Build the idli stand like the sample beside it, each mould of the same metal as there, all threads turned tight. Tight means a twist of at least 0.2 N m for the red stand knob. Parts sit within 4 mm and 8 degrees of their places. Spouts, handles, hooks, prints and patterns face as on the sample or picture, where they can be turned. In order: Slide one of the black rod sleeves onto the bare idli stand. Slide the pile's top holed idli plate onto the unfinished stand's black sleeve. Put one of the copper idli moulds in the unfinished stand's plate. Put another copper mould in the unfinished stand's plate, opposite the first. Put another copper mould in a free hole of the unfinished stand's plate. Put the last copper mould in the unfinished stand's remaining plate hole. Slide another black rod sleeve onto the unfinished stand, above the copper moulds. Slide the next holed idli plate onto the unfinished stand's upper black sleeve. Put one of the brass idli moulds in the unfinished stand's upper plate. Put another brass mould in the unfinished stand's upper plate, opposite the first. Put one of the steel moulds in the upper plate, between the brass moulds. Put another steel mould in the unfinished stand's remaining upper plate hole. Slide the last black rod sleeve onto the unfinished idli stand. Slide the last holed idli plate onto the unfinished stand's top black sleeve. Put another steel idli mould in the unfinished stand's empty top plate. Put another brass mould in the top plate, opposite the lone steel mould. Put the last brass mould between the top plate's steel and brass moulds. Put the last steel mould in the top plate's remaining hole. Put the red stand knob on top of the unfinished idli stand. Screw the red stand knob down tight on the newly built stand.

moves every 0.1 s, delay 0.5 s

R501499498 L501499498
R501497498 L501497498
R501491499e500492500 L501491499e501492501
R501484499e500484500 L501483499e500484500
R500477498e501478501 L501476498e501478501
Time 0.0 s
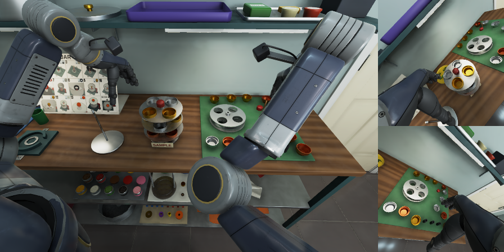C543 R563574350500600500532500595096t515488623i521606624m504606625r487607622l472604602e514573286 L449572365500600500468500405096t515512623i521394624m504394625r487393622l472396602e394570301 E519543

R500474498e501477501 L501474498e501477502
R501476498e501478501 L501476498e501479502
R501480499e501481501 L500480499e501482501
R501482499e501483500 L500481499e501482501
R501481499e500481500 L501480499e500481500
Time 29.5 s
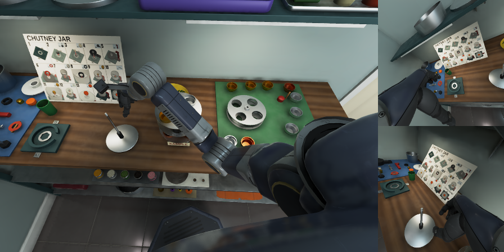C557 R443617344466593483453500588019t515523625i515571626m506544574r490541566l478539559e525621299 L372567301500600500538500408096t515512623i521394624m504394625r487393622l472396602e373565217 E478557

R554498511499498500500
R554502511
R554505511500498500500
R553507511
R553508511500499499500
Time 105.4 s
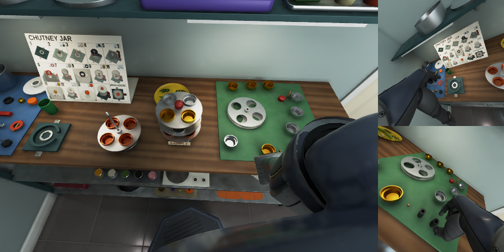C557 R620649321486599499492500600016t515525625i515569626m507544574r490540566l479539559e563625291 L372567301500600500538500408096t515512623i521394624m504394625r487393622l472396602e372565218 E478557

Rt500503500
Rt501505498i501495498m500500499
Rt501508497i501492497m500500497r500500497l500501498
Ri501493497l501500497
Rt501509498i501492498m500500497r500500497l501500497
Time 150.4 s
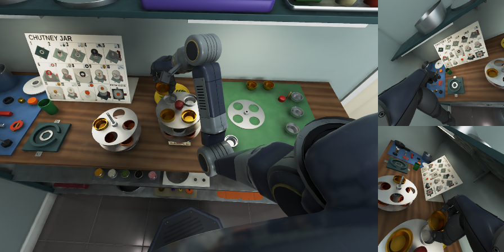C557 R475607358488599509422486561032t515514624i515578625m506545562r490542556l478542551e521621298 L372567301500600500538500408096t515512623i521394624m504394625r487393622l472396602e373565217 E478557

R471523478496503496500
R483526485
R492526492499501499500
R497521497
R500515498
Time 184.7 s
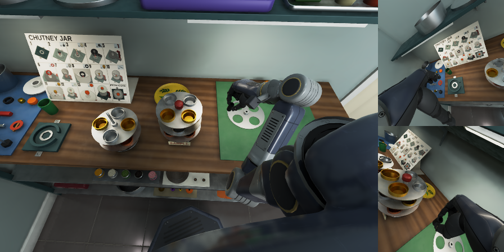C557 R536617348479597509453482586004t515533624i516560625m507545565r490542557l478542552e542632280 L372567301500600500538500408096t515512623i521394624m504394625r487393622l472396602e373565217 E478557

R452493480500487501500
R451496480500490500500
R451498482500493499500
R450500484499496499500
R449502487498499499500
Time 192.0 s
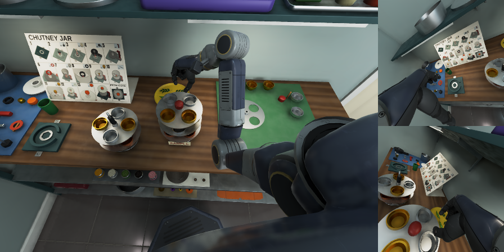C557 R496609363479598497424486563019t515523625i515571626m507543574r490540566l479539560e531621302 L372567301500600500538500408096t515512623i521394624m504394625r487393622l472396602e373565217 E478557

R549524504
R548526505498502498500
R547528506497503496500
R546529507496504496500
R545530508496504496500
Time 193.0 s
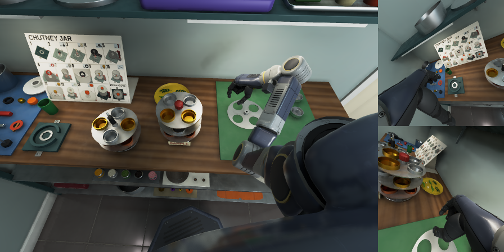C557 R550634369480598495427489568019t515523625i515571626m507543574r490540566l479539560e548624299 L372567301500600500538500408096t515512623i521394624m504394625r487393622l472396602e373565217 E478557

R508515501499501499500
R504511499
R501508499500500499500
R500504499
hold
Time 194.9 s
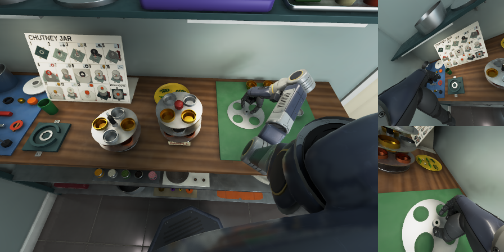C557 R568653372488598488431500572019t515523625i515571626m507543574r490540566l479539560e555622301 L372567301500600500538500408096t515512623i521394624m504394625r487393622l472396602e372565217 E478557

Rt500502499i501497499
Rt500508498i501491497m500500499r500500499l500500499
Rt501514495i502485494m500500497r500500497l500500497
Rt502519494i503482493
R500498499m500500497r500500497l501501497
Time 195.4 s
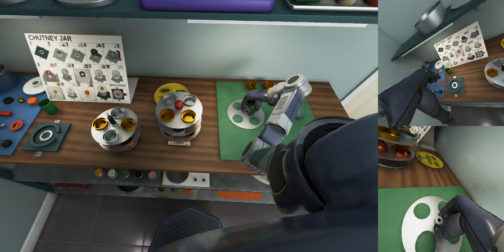C557 R568659372487598488431500572009t515529625i515563626m507543574r490540566l479539560e555623300 L372567301500600500538500408096t515512623i521394624m504394625r487393622l472396602e372565217 E478557

R500490499m500500497r500500497
R498480498501500501500i503483494m500500497l501501498
R493471497502501502500m500500497r500500497l500500498
R487465495502501502500
R480460493504501504500m500500497r500501497l500500498
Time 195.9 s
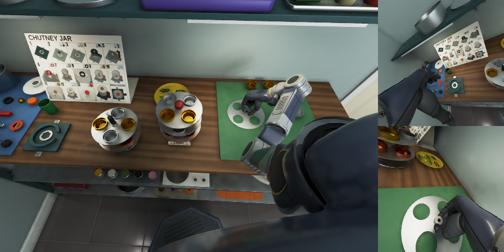C557 R568659372488598488431500572007t515530624i515560625m507544572r490540564l479539557e555623300 L372567301500600500538500408096t515512623i521394624m504394625r487393622l472396602e372565217 E478557

R473458491505501505500
R470458489505501505500m500500497r500501498l500501498
R468458489505500506500
R467460488505500506500m500501498r500501498
R466461488504500505500e485500501
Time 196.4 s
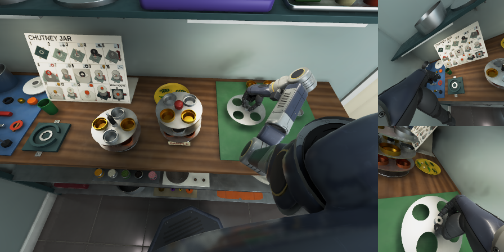C557 R565647371486598490432497573007t515531624i516560625m507544568r490540560l479540554e554623300 L372567301500600500538500408096t515512623i521394624m504394625r487393622l472396602e372565217 E478557

R463465488503500504500
R459469488503500503500
R456475486
R453479486
R451484487500499501500
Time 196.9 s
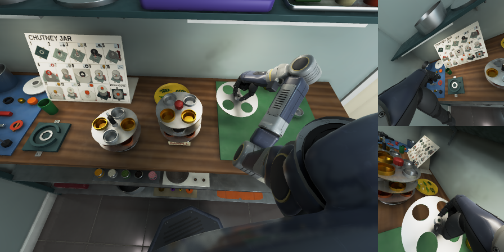C557 R548625366476597501433483573007t515531624i516560625m507544564r490541557l478541552e548625298 L372567301500600500538500408096t515512623i521394624m504394625r487393622l472396602e372565217 E478557

R450488488
R450491489499498500500
R449492490
R449493491499498499500t503519494m500500499r499501500
R449494491499498499500
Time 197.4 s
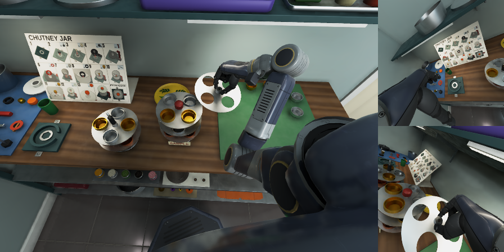C557 R525609360473596505434478572007t515531624i516560625m507545563r490542556l478541551e540625297 L372567301500600500538500408096t515512623i521394624m504394625r487393622l472396602e373565217 E478557

R448495491499498499500
R448496491498498499500
R449498490498497498500
R449499490498497498500
R449500489498497497500
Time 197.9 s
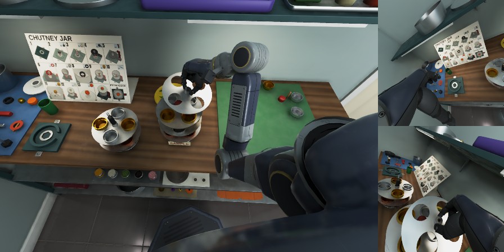C557 R497605354474596502432480570007t515531624i516560625m507545563r490542556l478541551e533625296 L372567301500600500538500408096t515512623i521394624m504394625r487393622l472396602e373565217 E478557

R449501488497497497500
R449502488497497497500
R451504487497497496500
R455504488497497496500
R460504489497497497500
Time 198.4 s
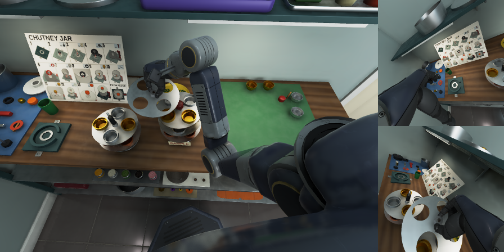C557 R468603349477597497428485568007t515531624i516561626m507545563r490543556l478541551e523621298 L372567301500600500538500408096t515512623i521394624m504394625r487393622l472396602e373565217 E478557

R469506491497498498500t504518494
R477508493498498498500
R487510496
R494510497
R499508499
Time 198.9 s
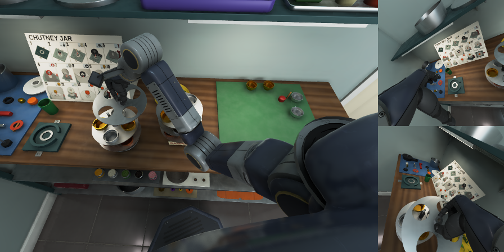C557 R440606342486598490423495564007t515531624i516561626m507545563r490543556l478541551e510614301 L372567301500600500538500408096t515512623i521394624m504394625r487393622l472396602e373565217 E478557

R501504499
hold
R502500500
hold
hold
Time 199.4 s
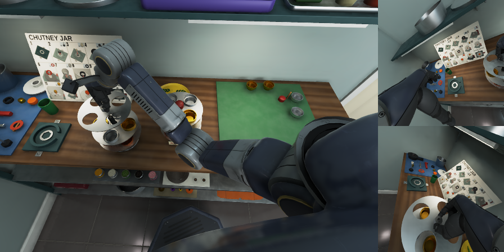C557 R429611339489599487421500562007t517531624i516561626m507545563r490543556l478541551e506611300 L373567301500600500538500408096t515512623i521394624m504394625r487393622l472396602e373565217 E478557

hold
hold
R502499499
R503498499
hold
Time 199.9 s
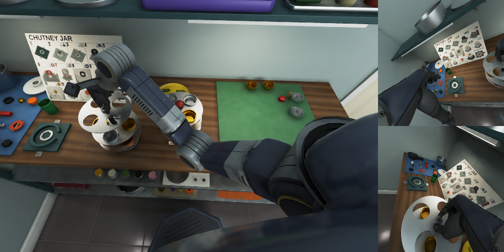C557 R428612339489599487421500562007t517531624i516561626m507545563r490543556l478541551e506611300 L372567301500600500538500408096t515512623i521394624m504394625r487393622l472396602e373565217 E478557

R502499499
hold
hold
R501503500500501500500
R501507501
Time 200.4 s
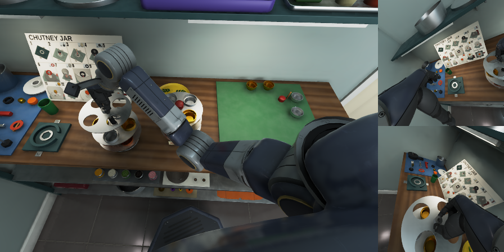C557 R429612339489599487421500562007t517531624i516561626m507545563r490543556l478541551e506612300 L372567301500600500538500408096t515512623i521394624m504394625r487393622l472396602e373565217 E478557

R501508501
R501506501t501518494
hold
hold
hold
R502506499500502500500
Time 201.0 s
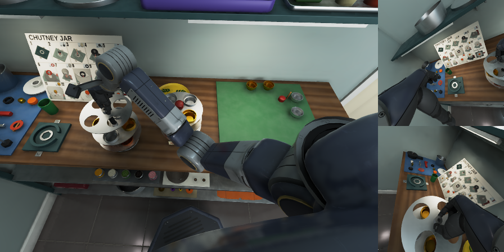C557 R429614340489599487422500562007t517531624i516561626m507545563r490543556l478541551e507612299 L372567301500600500538500408096t515512623i521394624m504394625r487393622l472396602e373565217 E478557

R502513499
R501513499500501500500
R501509499t502513496i502486496
R501505499t500505499i500495499
Rt500499500i500501500
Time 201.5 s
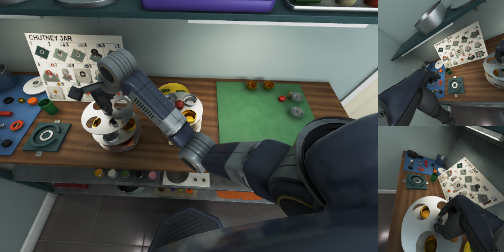C557 R428616340489599487422500562007t516531624i516561626m507545563r490543556l478541551e507613299 L372567301500600500538500408096t515512623i521394624m504394625r487393622l472396602e373565217 E478557

R502500499t500498500i500502500
Rt500497500i500503500
Rt500496500i500504500
Rt500494500i500508499m500499505r500499502l500499502
Rt500496500i499508499m500499506r500498506l501498505
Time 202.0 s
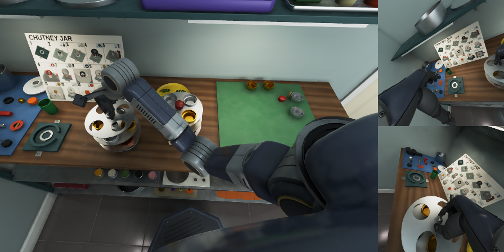C557 R428622340489599487423500564007t516531624i516562626m507545563r490543556l478541551e509615297 L372567301500600500538500408096t515512623i521394624m504394625r487393622l472396602e373565217 E478557

R503495501t500496500i499506499m500500506
R505487504i500502500m499500506
R510478510m499500505r500500502l500500502
R517473515500501500500r500500502
R525472521500502500500m500500502r500500502l500500502
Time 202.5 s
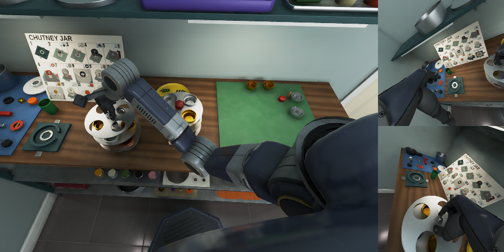C557 R429622340489599487423500564015t515525624i516567626m507544564r490542557l478541552e509616297 L372567301500600500538500408096t515512623i521394624m504394625r487393622l472396602e373565217 E478557

R534476526500502500500r500500502
R540483529501503499500t500491500i500508500r500500502l501500502
R544491530501504499500t500486500i500514500
R548498526501504499500
R551503520501503499500t500493500
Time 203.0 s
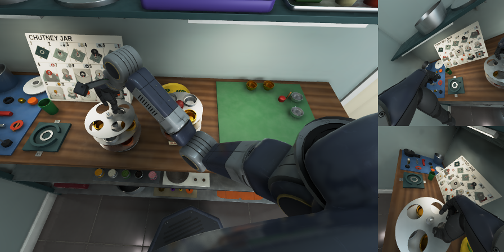C557 R432614344489599487424500565021t515522624i516573625m506544573r490541563l478539557e508612301 L372567301500600500538500408096t515512623i521394624m504394625r487393622l472396602e373565217 E478557

R552505514501504499500
R553507508501504499500
R554508504501504499500
R555509502501504498500
R555509502501504498500
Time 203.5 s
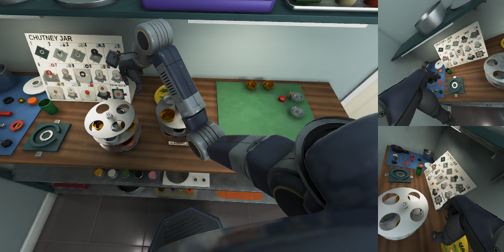C557 R454607359489599489428500569039t515510625i516585625m506544574r490541566l479539560e514611307 L372567301500600500538500408096t515512623i521394624m504394625r487393622l472396602e373565217 E478557

R555509502501504499500
R554509501500503499500
R554509501500503499500
R554508502501504499500
R554509501501504498500
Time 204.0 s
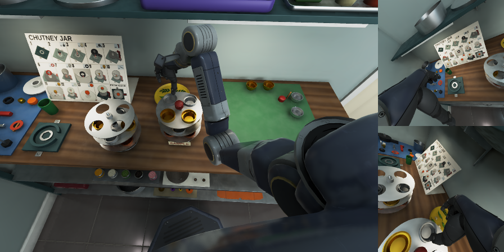C557 R482611364490599492433500574043t515507625i516587625m506544574r490541566l479539560e526618305 L372567301500600500538500408096t515512623i521394624m504394625r487393622l472396602e373565217 E478557

R554509501501504498500
R555509501500504499500
R555509501500504499500
R554509502501504498500
R554509502501504498500
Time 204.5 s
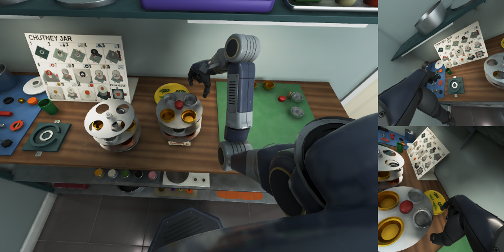C557 R511616365491599494439499579043t515507625i516587625m506544574r490541566l479539560e537623300 L372567301500600500538500408096t515512623i521394624m504394625r487393622l472396602e373565217 E478557

R554509501501504499500
R554508501501504499500
R554508501501504498500
R554509501500504498500e514494508
R553509501500504499500
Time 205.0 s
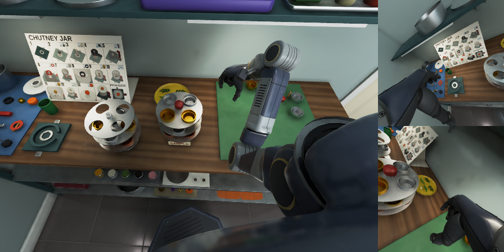C557 R541621367494600496445500583043t515507625i516587625m506544574r490541566l479539560e545624299 L372567301500600500538500408096t515512623i521394624m504394625r487393622l472396602e373565217 E478557

R553509501501504499500
R554509501501504498500
R554508501501504498500
R554508501501504498500
R553510501501504498500
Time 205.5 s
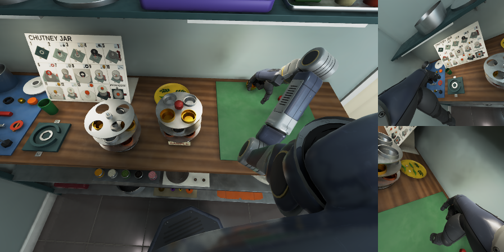C557 R570626368495600497451500587043t515507625i516587625m506544574r490541566l479539560e553622301 L372567301500600500538500408096t515512623i521394624m504394625r487393622l472396602e372565217 E478557

R552513501501504498500
R548517501501504498500
R542521501501503498500
R531523500500502499500
R520523500500502499500
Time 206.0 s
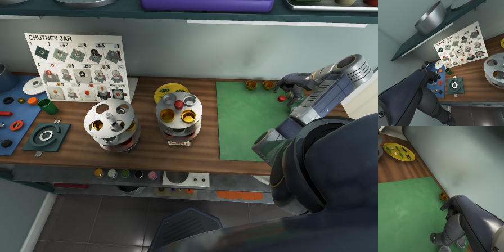C557 R599631369497600499458500591043t515507625i516587625m506544574r490541566l479539560e565617305 L372567301500600500538500408096t515512623i521394624m504394625r487393622l472396602e372565217 E478557

R511520500
R506516499
R502511499
R500507499
R500503499
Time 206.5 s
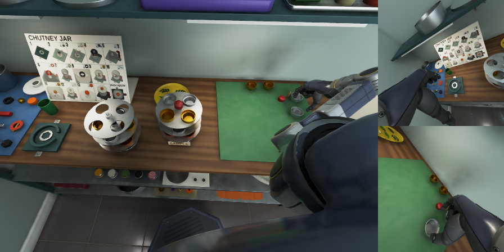C557 R623641370499600499463500593043t515507625i516587625m506544574r490541566l479539560e577610306 L372567301500600500538500408096t515512623i521394624m504394625r487393622l472396602e372565217 E478557

hold
hold
hold
hold
R499499499
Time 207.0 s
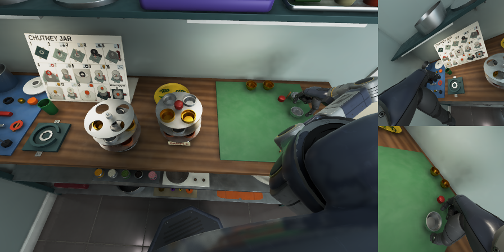C557 R627649370500600500464500593043t515507625i516587625m506544574r490541566l479539560e578610305 L372567301500600500538500408096t515512623i521394624m504394625r487393622l472396602e372565217 E478557

R498499499
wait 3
R499508500
R499515501t500505500i500495500
R499515500
R499510500t500505500i500494500
